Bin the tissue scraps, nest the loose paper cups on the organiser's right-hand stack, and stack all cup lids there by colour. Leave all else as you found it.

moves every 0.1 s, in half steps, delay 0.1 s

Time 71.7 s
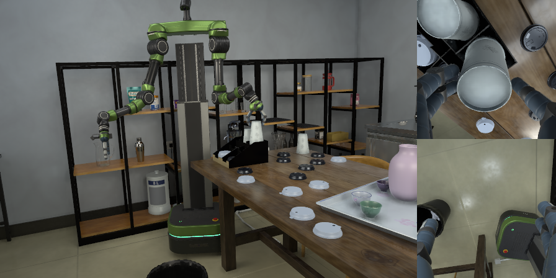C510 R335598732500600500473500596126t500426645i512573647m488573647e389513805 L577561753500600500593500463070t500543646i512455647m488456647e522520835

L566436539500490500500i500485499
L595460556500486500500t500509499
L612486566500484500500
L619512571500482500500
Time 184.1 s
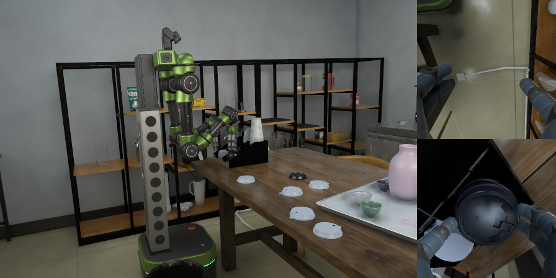C510 R538597741500600500468500405075t500453645i512546646m488546646e468587691 L508620866500600500485500599088t500553646i512448647m488448647e442587801

R502530502
R500526500
R500522500
hold
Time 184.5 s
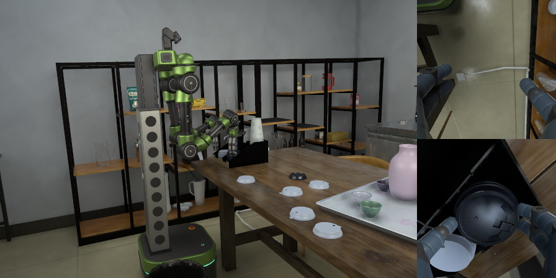C510 R538602742500600500468500405075t500453645i512546646m488546646e465587690 L508620866500600500485500599088t500553646i512448647m488448647e442587801

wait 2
Rt500507500i500494500m500494500
Rt500503500i500498500m500498500
Rt500499500i500501500m500501500
R498496500t500498500i500502500m500502500
R498472498t500497500i500503500m500503500
R500442496t500496500i500504500m500504500
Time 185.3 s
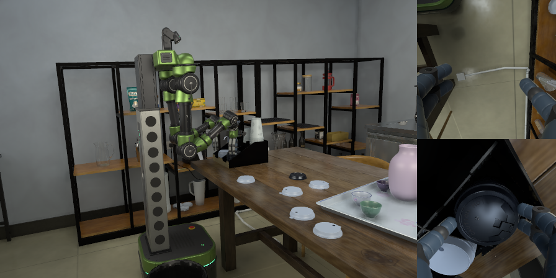C510 R538603742500600500468500405078t500452645i512547646m488548646e465587690 L508620866500600500485500599088t500553646i512448647m488448647e442587801

R516416478t500496500i500504500
R535408457t500497500
R560426432500502500500
R580448412500504500500
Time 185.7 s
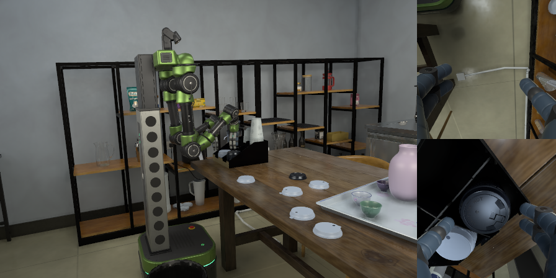C510 R541591739500600501468501405086t500448645i512551646m488551646e472587693 L508620866500600500485500599088t500553646i512448647m488448647e442587801

R595466404500506498500
R601476404502506496500
R603490404503506494500
R601504402501506494500
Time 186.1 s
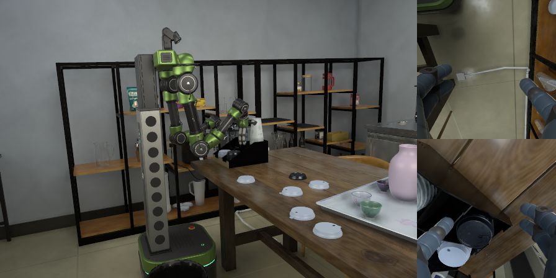C510 R556584725501600502465502406087t500447645i512551646m488551646e486586695 L508620866500600500485500599088t500553646i512448647m488448647e442587801

R595516398
R592524395498504498500
R588530391498504502500
R588532391
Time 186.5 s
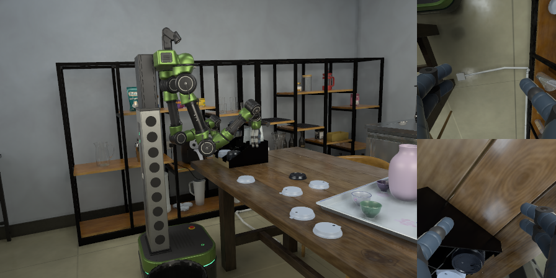C510 R573586708503600502463503407087t500447645i512551646m488551646e496583691 L508620866500600500485500599088t500553646i512448647m488448647e442587801

R586532391496502504500
R586532391
R586530393496502502500
R590530395
